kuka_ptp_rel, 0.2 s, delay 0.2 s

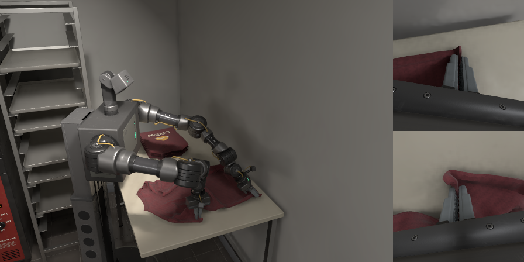R joints 88 13 -115 100 -65 -6 60, 470 -106 15, 0 0 -100, -89 -45 0, 5. L joints 81 0 -123 47 -36 -20 -35, 778 98 18, 67 3 -74, 4 -100 0, 5. Torso joints 759. Base. Camera 552 -1363 1079, -7 90 -43, 100 8 1

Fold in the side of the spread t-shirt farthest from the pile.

R: PTP_REL {A1 0.50, A2 0.50, A3 -0.75, A4 0.46, A5 0.74, A6 0.05, A7 3.11}
R: GRIP(6.0)
L: PTP_REL {A1 -0.15, A2 -0.06, A3 -0.05, A4 -0.08, A5 0.10, A6 -0.09, A7 0.00}
L: GRIP(6.3)
SET_torso({t1 3.2})
